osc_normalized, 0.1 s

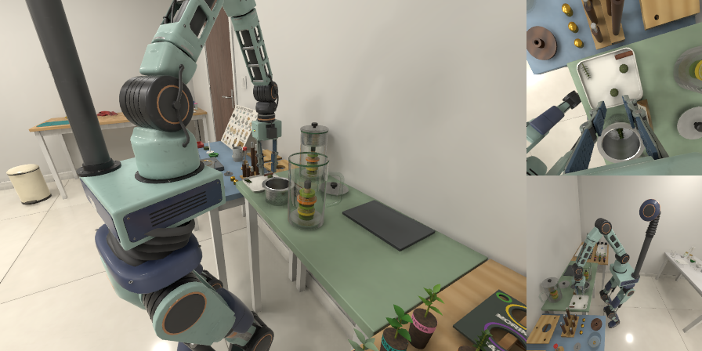R 437 81 864, 0 0 -100, 94 -35 0, 39. Base. Camera -177 -501 1205, 65 64 -40, 69 -72 -3

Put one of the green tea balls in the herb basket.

[0.004, 0.007, -0.022, 0.000, 0.000, 0.000, 0.44, 0.000, 0.000, 0.000]
